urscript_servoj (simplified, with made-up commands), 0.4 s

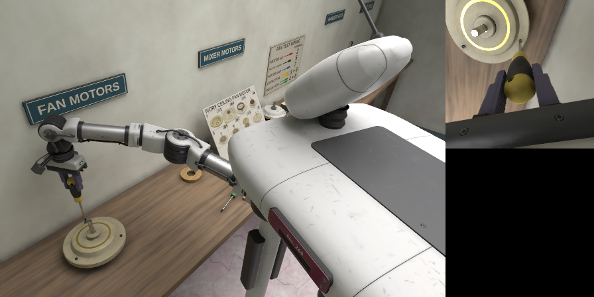R joints -30 100 -88 43 -85 100 -68, 664 533 231, 0 -2 -100, 62 78 -2, 33. Torso joints 648. Base. Camera -200 433 919, 73 -38 -57, -43 -90 5
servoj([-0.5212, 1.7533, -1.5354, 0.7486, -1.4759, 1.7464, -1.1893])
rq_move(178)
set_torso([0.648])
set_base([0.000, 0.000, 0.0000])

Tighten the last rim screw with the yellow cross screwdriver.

servoj([-0.5089, 1.7455, -1.5222, 0.7725, -1.4864, 1.7400, -1.9985])
rq_move(200)
